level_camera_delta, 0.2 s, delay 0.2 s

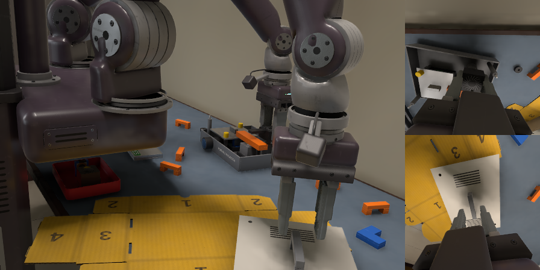R 144 263 456, 0 100 0, 99 0 -14, 36. L 187 293 942, 1 100 0, 41 0 -91, 43. Base. Camera 360, 2 31 95, 100 -6 0

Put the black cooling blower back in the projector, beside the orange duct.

R499526500500500500491 L499505502500500500490 B500500500
